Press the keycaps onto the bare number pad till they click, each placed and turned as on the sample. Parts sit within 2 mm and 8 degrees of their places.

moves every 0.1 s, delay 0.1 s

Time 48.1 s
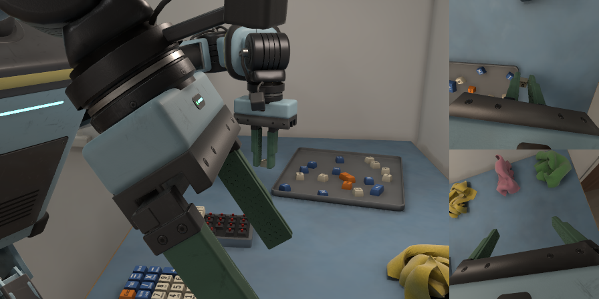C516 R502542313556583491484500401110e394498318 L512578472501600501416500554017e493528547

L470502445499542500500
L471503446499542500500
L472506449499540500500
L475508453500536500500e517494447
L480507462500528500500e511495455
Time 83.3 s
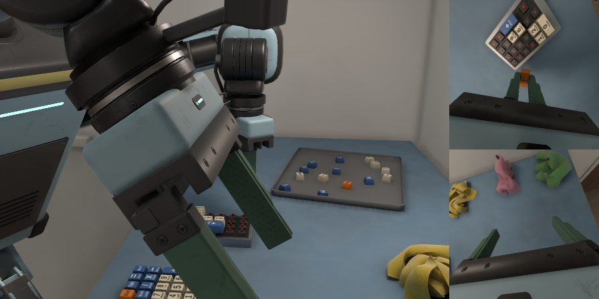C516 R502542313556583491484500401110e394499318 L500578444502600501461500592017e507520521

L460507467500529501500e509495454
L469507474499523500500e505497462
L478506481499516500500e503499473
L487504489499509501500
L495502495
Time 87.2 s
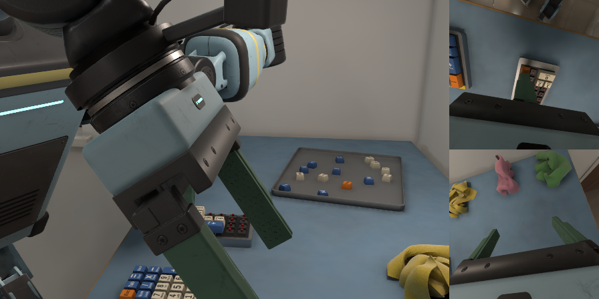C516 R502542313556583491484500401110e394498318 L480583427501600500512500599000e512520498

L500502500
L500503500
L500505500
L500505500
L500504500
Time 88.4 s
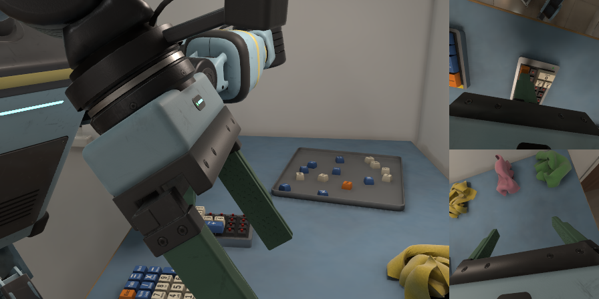C516 R502542313556583491484500401110e394498318 L481583428501600500508500600000e511520499

L527489528500470500500
L535494535500462500500
L541498539500456500500e487506550
L543500541500454500500e484507549
L543500542500454500500e483511543
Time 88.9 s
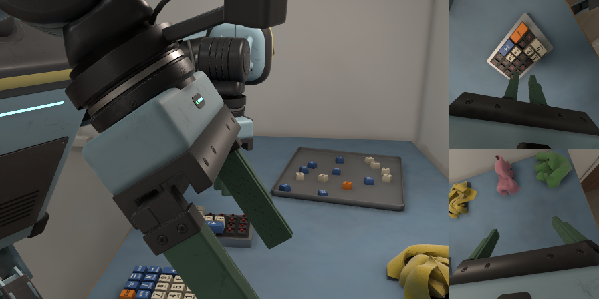C516 R502542313556583491484500401110e394498318 L497578443501600500450501587025e507520521

L543500542500453500500e482510539
L543501542501453500500
L543501542501454500500
L543502542500454500500
L543505542500453500500
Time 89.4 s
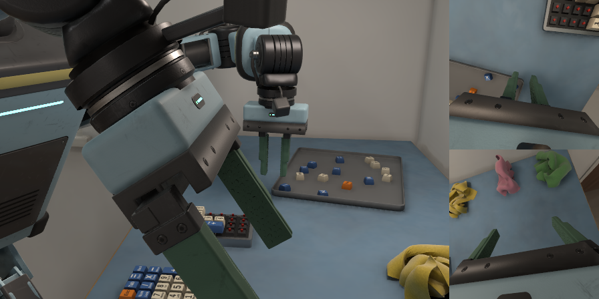C516 R502542313556583491484500401110e394498318 L520578467500600500401500517025e497525541

L543508542501454500500
L540511539501457500500
L536512534501462499500
L528512526501470499500
L520510519500479499500e499500500
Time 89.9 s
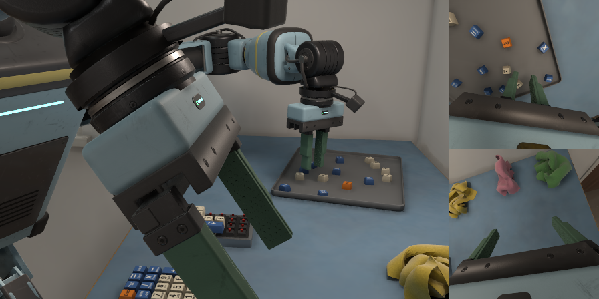C516 R502542313556583491484500401110e394498318 L542582488500600501421500439025e492530548

L511508511500488500500
L505504504500495500500
L501502500
hold
hold
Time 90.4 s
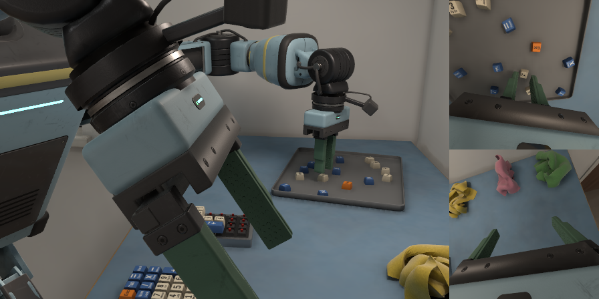C516 R502542313556583491484500401110e394498318 L547586494500600501436500423025e492530548

L500500500
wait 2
L500501500
L500503500
L500506500500500499500
L500508500
L500508500
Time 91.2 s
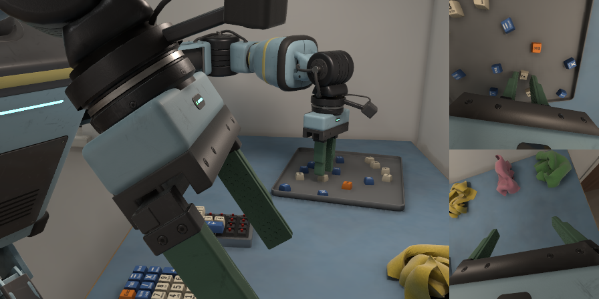C516 R502542313556583491484500401110e394498318 L547588494501600501436501424025e492531549

L500508500
L500506500
L500504500
hold
hold
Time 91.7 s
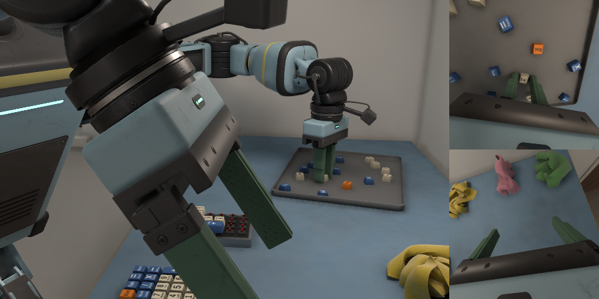C516 R502542313556583491484500401110e394498318 L547591494501600501436501424025e492532549

L500500500500500500489
hold
hold
L500500500500500500494
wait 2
L500496500
L500490500
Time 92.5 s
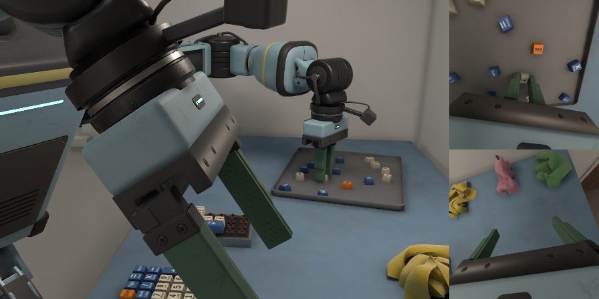C516 R502542313556583491484500401110e394498318 L547591494501600501436501424017e492532549

L499480499500502500500
L497474497500506500500
L492475493500514500500
L486481488500523500500
L480489482500533500500
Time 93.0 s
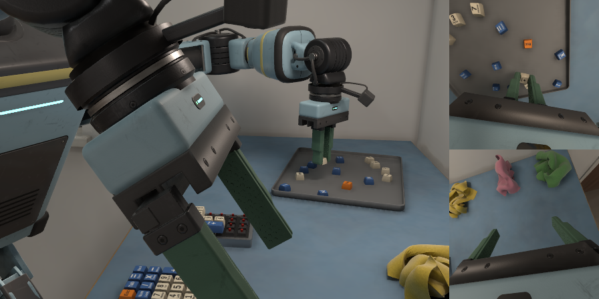C516 R502542313556583491484500401110e394498318 L546581492501600501428501431017e492530549

Re500501500 L475496478500542500500e501495498
L472499475500548500500
L471499474500550500500
L470500474500550501500
L470500474500550501500
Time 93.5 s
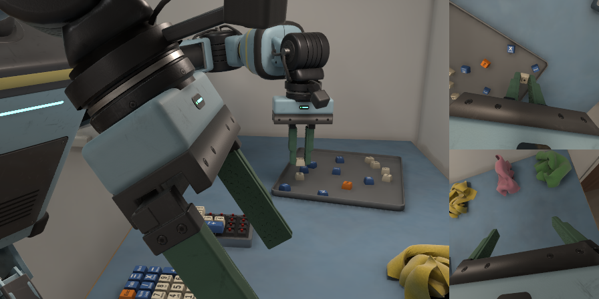C516 R502542313556583491484500401110e394498318 L531578479501600500401501511017e493528548

L471500474500550500500e507494490
L470500473499551500500e508493488
L470500474499551501500e509494486
L470500474500551500500e511495483
L470500474500551500500e512494480
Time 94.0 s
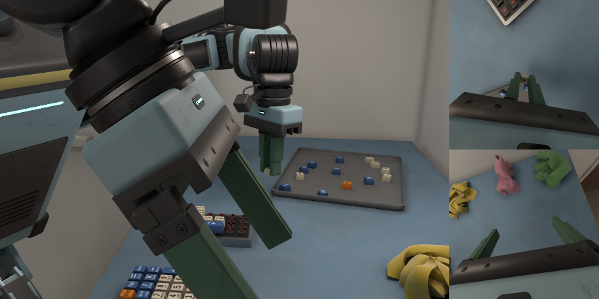C516 R502542313556583491484500401110e394498318 L515578465500600500452500588017e497526542

L470500474500551500500e512493478
L471500474500550500500e512492477
L471500474500550500500e512491475
L470500474500551501500
L470501474500551500500
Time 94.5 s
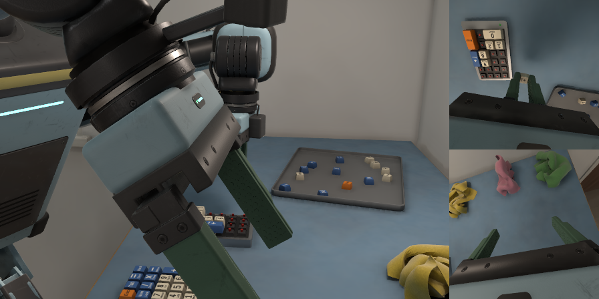C516 R502542313556583491484500401110e394498318 L499578450500600500544500590017e503522530

L471502474500550500500
L472505474500550500500e511497465
L473507475500547500500e509496465
L475507478499542500500e506498467
L480507483499534500500
